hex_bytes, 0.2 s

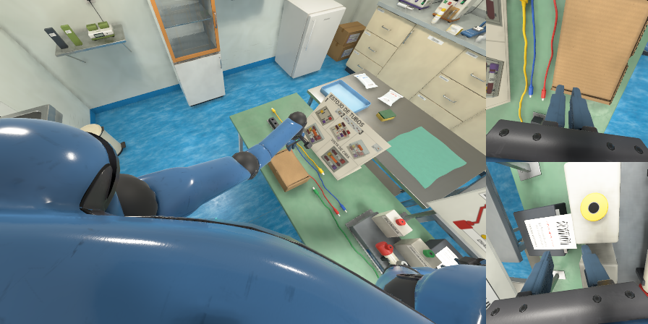R 815 743 -56, 27 95 13, -86 30 -42, 46. L 258 733 488, 14 99 7, -89 16 -44, 12. Base. Camera 1714, 0 88 48, 100 0 0

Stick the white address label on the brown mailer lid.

80C7F78367E980C80481B800800800800800800DE2800800800
